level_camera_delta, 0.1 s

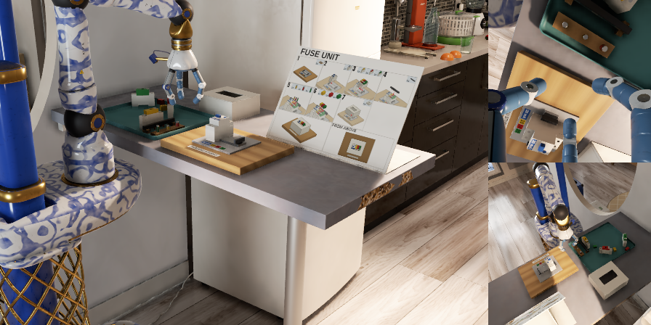R -178 487 1746, 0 100 0, 70 0 71, 61, tips 0 -39 147, 33 19 147, -33 20 146. Base. Camera 614, 0 37 93, 100 -1 0

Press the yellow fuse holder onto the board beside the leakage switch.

R447508543500474500499t500500500i501501500m500500500 B500500500
